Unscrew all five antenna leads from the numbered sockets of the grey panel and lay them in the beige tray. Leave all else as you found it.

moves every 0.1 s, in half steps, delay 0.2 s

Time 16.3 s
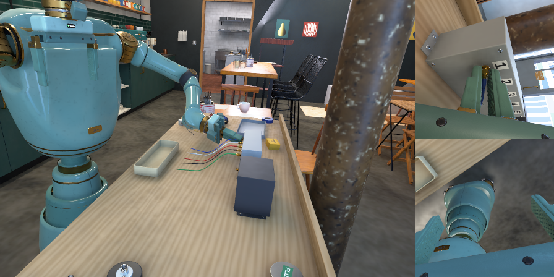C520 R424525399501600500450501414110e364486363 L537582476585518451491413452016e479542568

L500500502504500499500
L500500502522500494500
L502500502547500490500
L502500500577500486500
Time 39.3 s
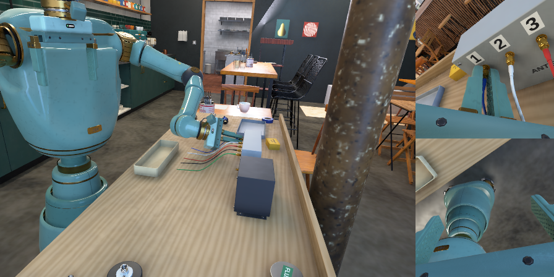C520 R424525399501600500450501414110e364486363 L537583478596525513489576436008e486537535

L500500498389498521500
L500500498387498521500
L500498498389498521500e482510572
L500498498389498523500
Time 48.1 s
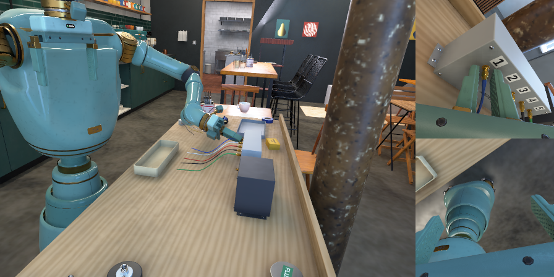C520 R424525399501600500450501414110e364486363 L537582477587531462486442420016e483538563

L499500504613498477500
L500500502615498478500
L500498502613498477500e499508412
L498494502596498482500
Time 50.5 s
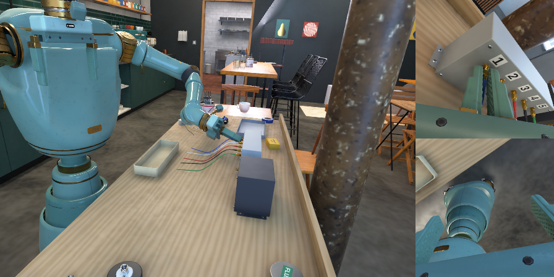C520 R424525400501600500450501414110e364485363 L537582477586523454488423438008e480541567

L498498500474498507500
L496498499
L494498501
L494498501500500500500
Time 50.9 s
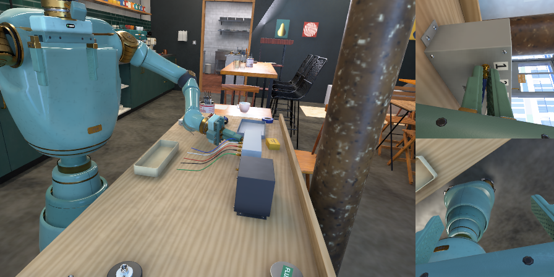C520 R424525399501600500450501414110e364485363 L537582476585513449494406466008e477544569

hold
hold
hold
hold
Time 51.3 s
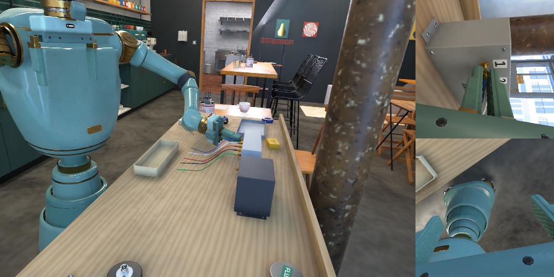C520 R424525399501600500450501414110e364485363 L536582476585513449494406466008e477545569

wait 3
L495498503
L491498504
L485494503506500499500
L481488504516500499500
L481476504539500500500
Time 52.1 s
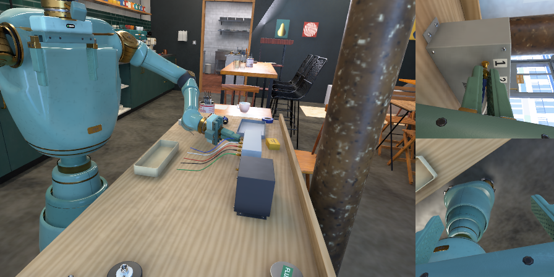C520 R424525399501600500450501414110e364485363 L535582477585513449494406466008e477544570

L485464505563502501500e527444500
L485454505573508503500e532428495
L482446506574514508500
L478440508573522514500
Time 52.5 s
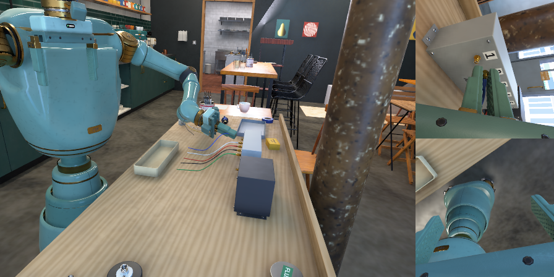C520 R424525399501600500450501414110e364485363 L531577478585527454494419442008e480538571

L472438508568530517500
L460446504562538517500
L451458500558548515500
L439470487551556511500
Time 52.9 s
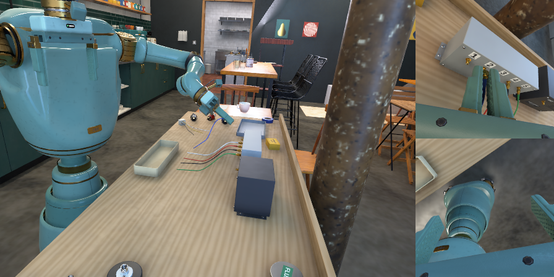C520 R424525399501600500450501414110e364485363 L526565479574556464487458410008e485522570

L430478475543562507500
L420482464536566504500
L413486457530568502500
L406490451522570503500
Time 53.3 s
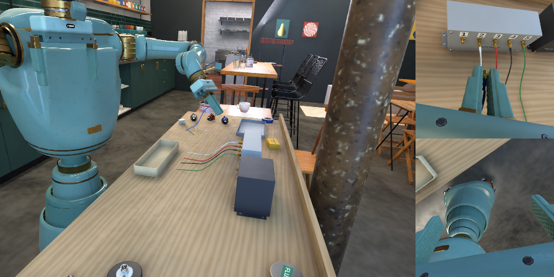C520 R424525399501600500450501414110e364485363 L513558476554575463453491412008e486511568

L405496447516566503500
L408498443509560504500
L410500442505556505500
L416502443503552507500
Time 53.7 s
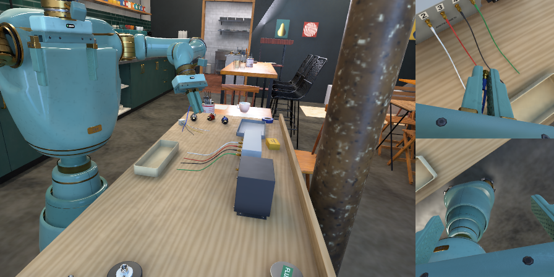C520 R424525399501600500450501414110e364485363 L494556466533583455416503445008e488507562

L420504444502548509500
L424504445502542509500
L427506448502538509500
L438506454500532508500
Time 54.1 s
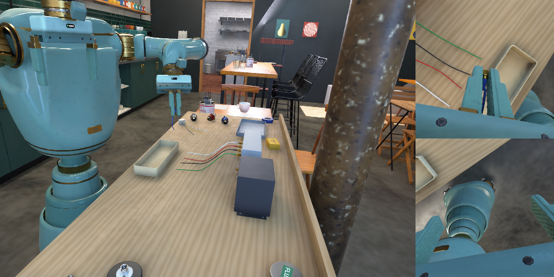C520 R424525399501600500450501414110e364485363 L476557454510586450402501481008e490508550

L449504462500526508500
L465502474501518506500
L477502483499510504500
hold
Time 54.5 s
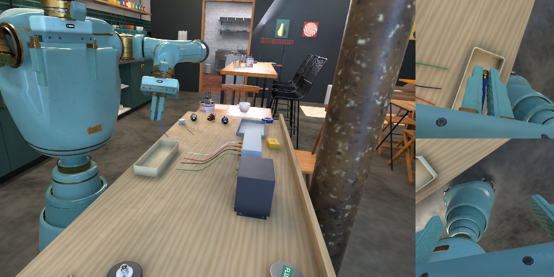C520 R424525399501600500450501414110e364485363 L462558443491587451400494508008e491510537

L498500500500502502500
hold
hold
hold
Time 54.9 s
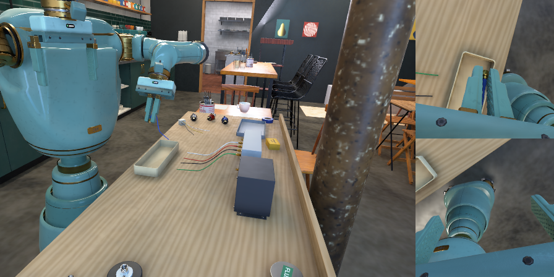C520 R424525399501600500450501414110e364485363 L460558441488586451401493511008e491511536

hold
hold
hold
hold
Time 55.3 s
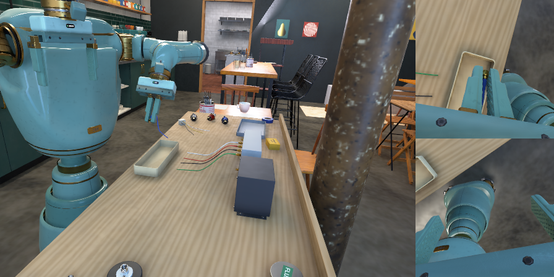C520 R424525399501600500450501414110e364485363 L460558441488586451401493511008e491511536

hold
hold
hold
L497508497
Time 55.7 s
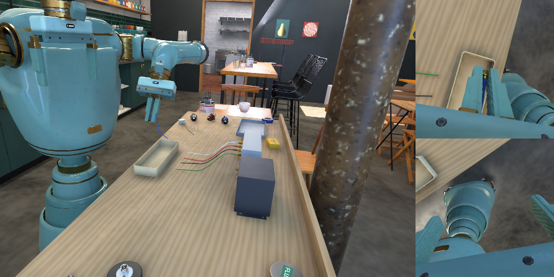C520 R424525399501600500450501414110e364485363 L460559441488586451401493511008e491511536

L491522494
L486544489500502500500
L483560484
L485570484498500500500
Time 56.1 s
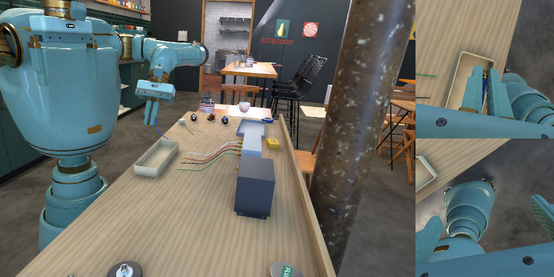C520 R424525399501600500450501414110e364485363 L459562440488587451401493511008e491513535

L490572490498496498500
L495570493495488497500
L499568494489478496500
L501560494487472495500
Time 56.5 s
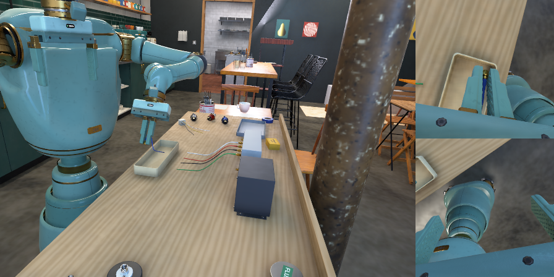C520 R424525399501600500450501414110e364485363 L457577437490586451401494510008e489522531

L501554496487470493500
L498548498489474494500
L498538500493478494500
L500526500495486497500
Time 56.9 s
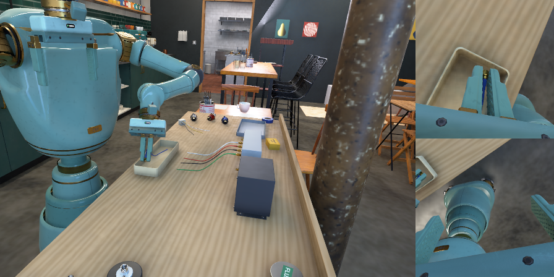C520 R424525399501600500450501414110e364485363 L457591436504582443401498490008e486535532

L500514500497492497508
hold
hold
hold
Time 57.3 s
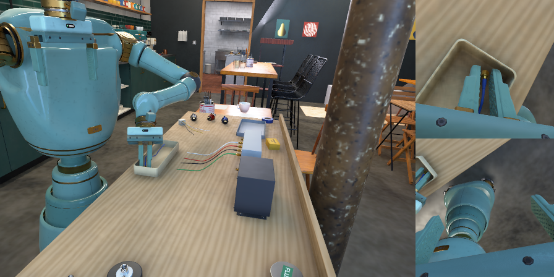C520 R424525399501600500450501414110e364485363 L457596436511580441402500481016e484542532

hold
hold
L500490502
L500478502500498500500
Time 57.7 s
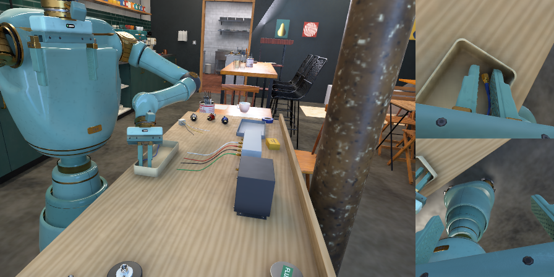C520 R424525399501600500450501414110e364485363 L457596436511580441402500481016e484542532

L504454509500494500500
L510436521500490500500
L527426535500480500500
L546430545500470500500
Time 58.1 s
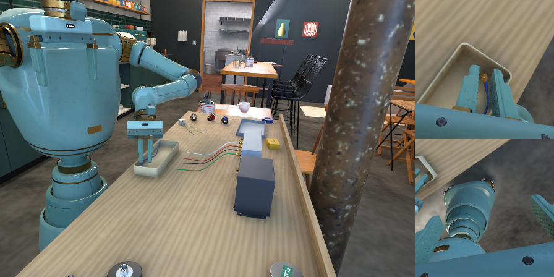C520 R424525399501600500450501414110e364486363 L458589437513580441402500478016e485540532

L571444548498462500500
L592458548497456497500
L604470549495454497500
L610474550495452495500
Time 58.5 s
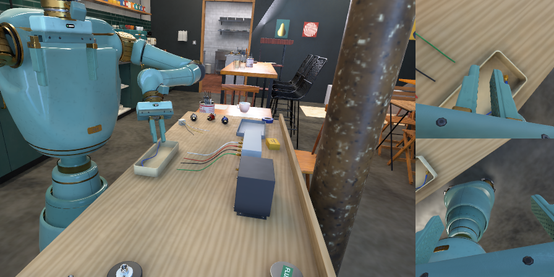C520 R424525399501600500450501414110e364485363 L470575447526579445410499456016e488531539

L612482549495450493500
L619486548494448490500
L615498545492450480500
L613510545493452468500
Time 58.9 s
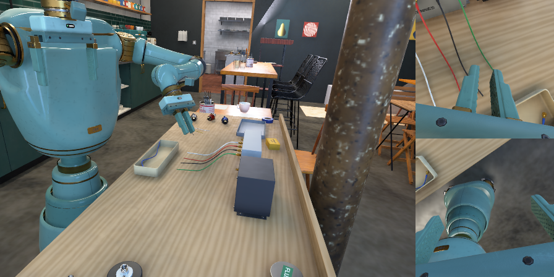C520 R424525399501600500450501414110e364486363 L493570457548575455431500427016e489527550

L604518539497456458500
L595522533504462454500
L586526527514468452500
L572530518529474453500e495532438
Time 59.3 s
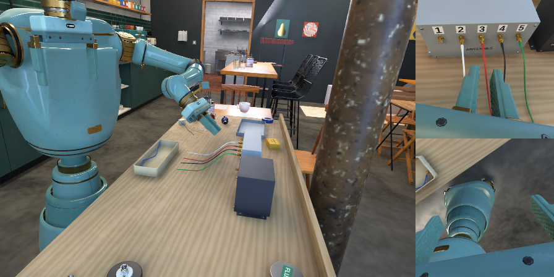C520 R424525399501600500450501414110e364485363 L517573467576559473461510409016e488530552

L552534507552484460500
L535532497572492468500
L526522495583496477500
L523514497582500481500
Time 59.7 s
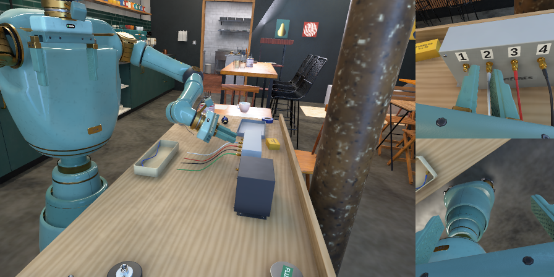C520 R424525399501600500450501414110e364486363 L531580470593536500483544412016e486537540

L513504497562500487500
L507500497539500492500
L502498498519500498500
hold
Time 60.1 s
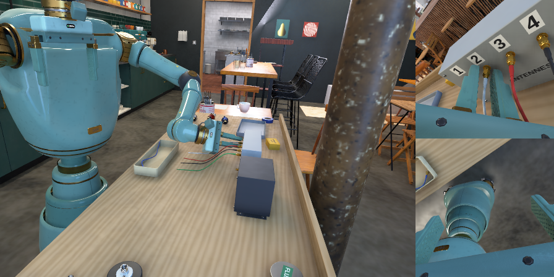C520 R424525399501600500450501414110e364486363 L536582469597520517492585449016e483540525

hold
hold
L498500500500500500495
hold
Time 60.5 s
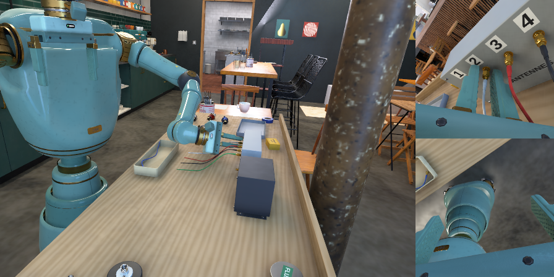C520 R424525399501600500450501414110e364486363 L536582469597519517492587451016e483540524

L498500502500500500497
L500498502
L500498502500500500497
hold
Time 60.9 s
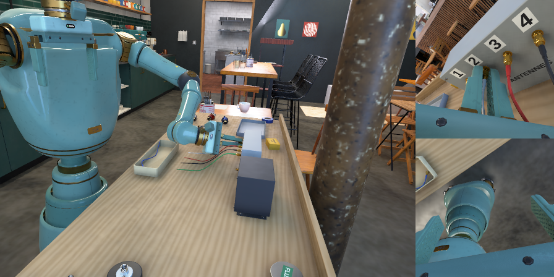C520 R424525399501600500450501414110e364486363 L536582469597519517491587451008e483540524

L500498502487500501500
L498500502464500505500
L498502500436500511500e512488539
L498502500410500518500
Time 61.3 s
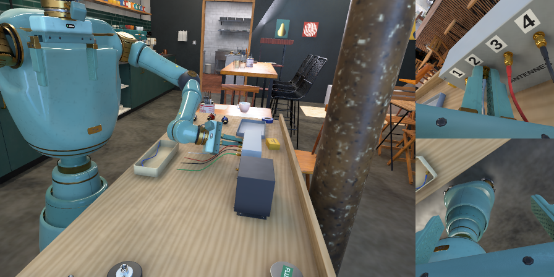C520 R424525399501600500450501414110e364486363 L536582469596521516491583445008e483540525

L498502500393500522500
L498502500387500523500
L498502500387498523500
L498500498387498523500e490510576
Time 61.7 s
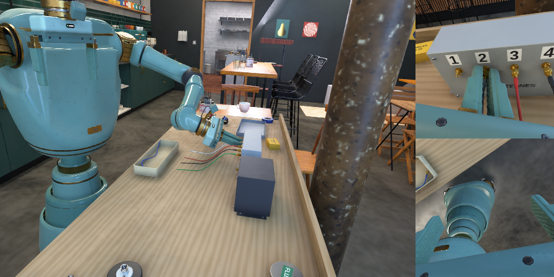C520 R424525400501600500450501414110e364486363 L536583469593537494483528406008e486538537

L498500498387498523500
L498498498389498523500
L498498498401498522500
L498498498422498518500e480528528
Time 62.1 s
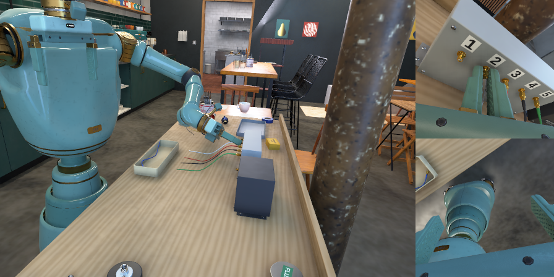C520 R423525400501600500450501414110e364486363 L536582468587531463484446417008e484540554

L498498498450498512508
hold
L498500500496500501500
hold
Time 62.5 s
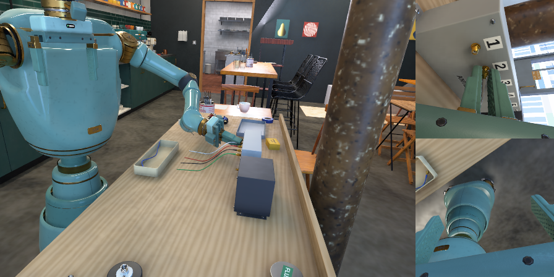C520 R424525399501600500450501414110e364486363 L536582468585518451492412454016e479547561

L500500502513500499500
L500500500534498495500
L500500500564498487500
L500502502590500482500e525464460
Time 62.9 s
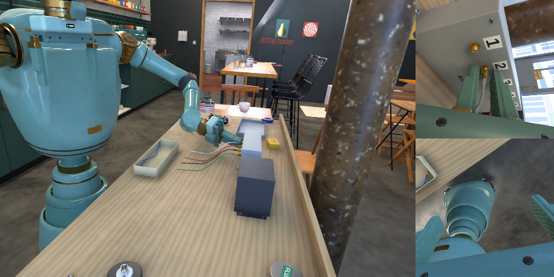C520 R424525399501600500450501414110e364486363 L536582468585520452491415448016e479546561

L499502504607500480500
L499500504611500479500
L500500502615498480500
L502500502615498478500e509490412
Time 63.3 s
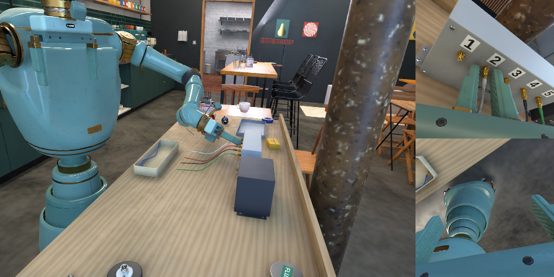C520 R424525399501600500450501414110e364485363 L536583468589535472483468407016e484540553

L499498504613498479500
L499496504613498477500
L500496502600498481500
L500496502577498486500
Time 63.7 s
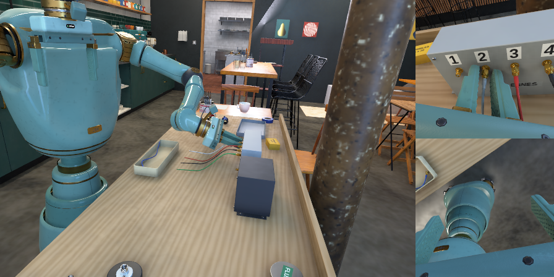C520 R424525399501600500450501414110e364486363 L535583469594533503485551415016e486538536

L498496502549500490495
L498498502521500496500
L500500502504500499497
hold
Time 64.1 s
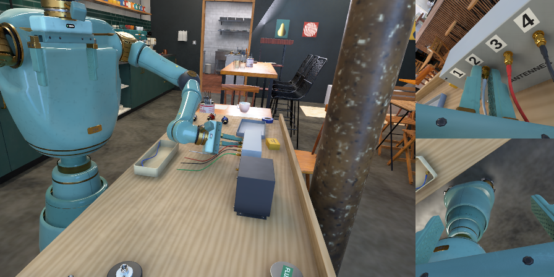C520 R424525399501600500450501414110e364485363 L535582469597519517491587451011e483540525

L500498500498500500497
hold
L500500500487500501500
L500500500466500507500e508490518
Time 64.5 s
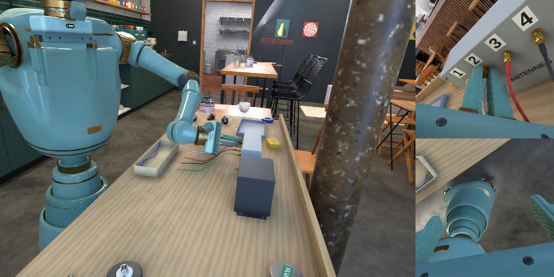C520 R424525399501600500450501414110e364486363 L535583469597519517491587451008e483540524

L500500500436500513500
L500502500408500517500
L500502500393500520500
L500502498389498521500e505496581
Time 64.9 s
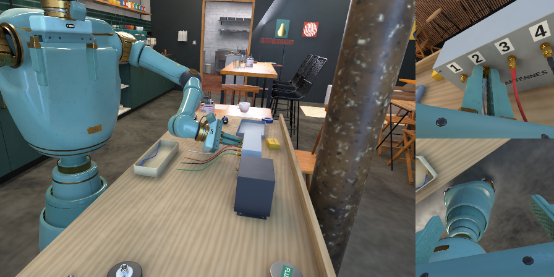C520 R424525399501600500450501414110e364486363 L535583469595529508487564425008e485539529

L500500498389498523500
L498500498389498523500
L498498498387498523500
L498498498387498523500e477528560
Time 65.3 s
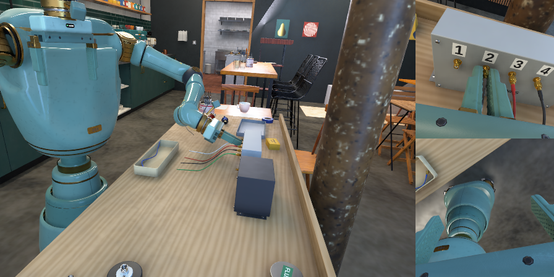C520 R423525400501600500450501414110e364486363 L535583468590538478482486403008e486538546

L498498498400498519500
L500496498425498517500
L500496500452498512508
L500498500478498506500
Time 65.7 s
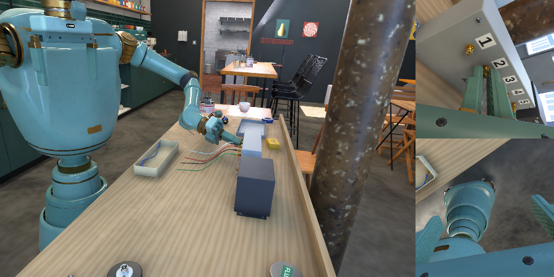C520 R424525400501600500450501414110e364486363 L536582468586522453489420441008e481544560

hold
hold
L498500502515500497500
L498500500536500493500
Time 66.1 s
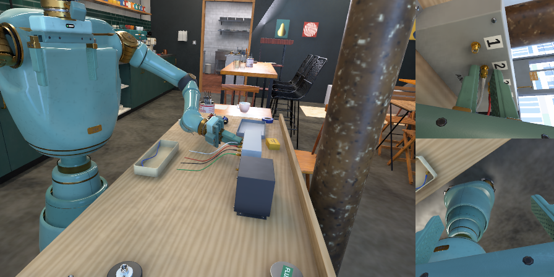C520 R424525399501600500450501414110e364486363 L536582468585518451492411454016e479547561

L500500500562500487500e522470474
L500504502590500482500
L502502502607498480500
L499502504613498479500e521476429
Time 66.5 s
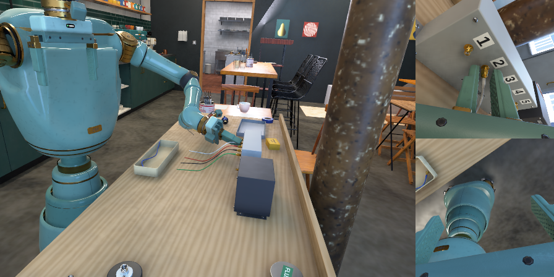C520 R424525399501600500450501414110e364485363 L536582468587527459487433427016e481544559

L499500504613500479500
L501498504613500479500
L501498504613498477500
L500498502613498477500e492504412
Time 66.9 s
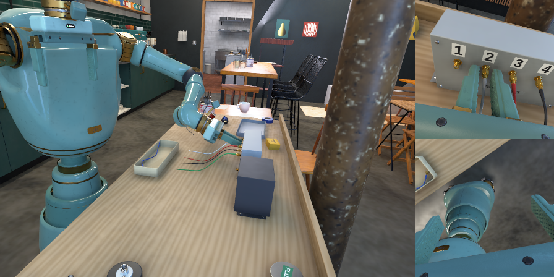C520 R424525399501600500450501414110e364485363 L536583469592538487482510402016e486538545

L498496502600498481500
L498494502579498484500
L498498502547498490495
L498500502521500496500
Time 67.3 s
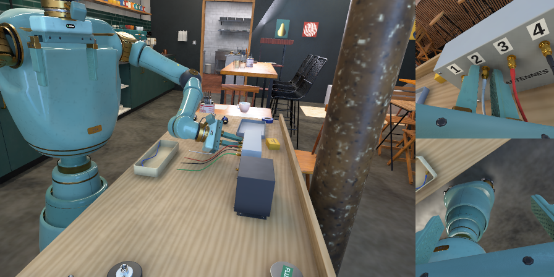C520 R424525399501600500450501414110e364486363 L535582469596524513489578438016e485539528

L500498502504500499497
hold
L500498500500500500497
hold
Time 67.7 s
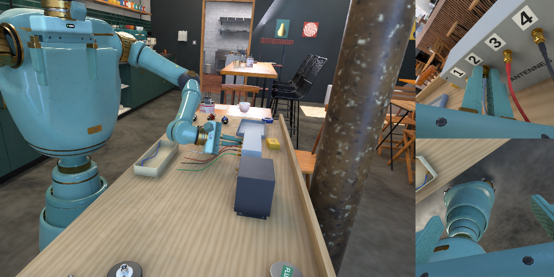C520 R424525399501600500450501414110e364486363 L535583469597519517491587451008e483540524

L500498500487500501500
L500500500464500507500
L500500500436500513500e512490539
L500502500410500518500
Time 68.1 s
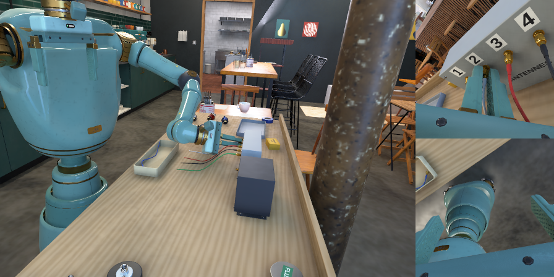C520 R424525399501600500450501414110e364486363 L535583469596523514489580441008e484540527

L500502498393498520500
L500500498387498521500e505496581
L500500498389498521500
L500500498387498523500
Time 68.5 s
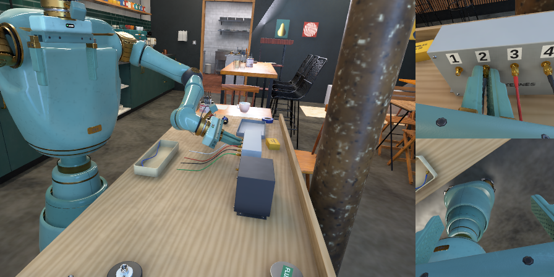C520 R423525400501600500450501414110e364486363 L535583469593537494483528405008e486538537

L500498498387498523500
L500498498389498521500e477526560
L500496498402498520500
L500496498425498517500
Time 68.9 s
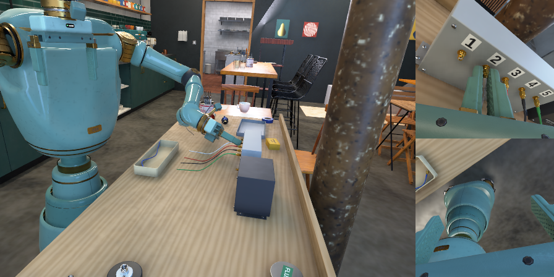C520 R423525400501600500450501414110e364486363 L535583468587532463485445418008e484541554

L500496498450498512508
L500498498478498506500
hold
hold
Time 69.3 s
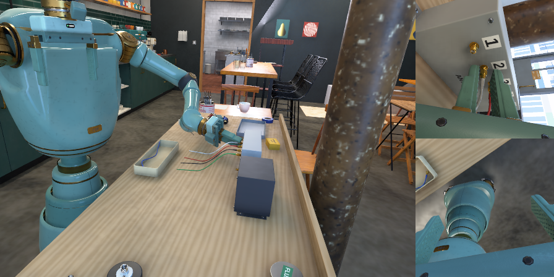C520 R424525399501600500450501414110e364485363 L536582468585518451491412454016e479546561

hold
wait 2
L500500502524500495500
L499500504549500490500
L500500502577500486500e525466469
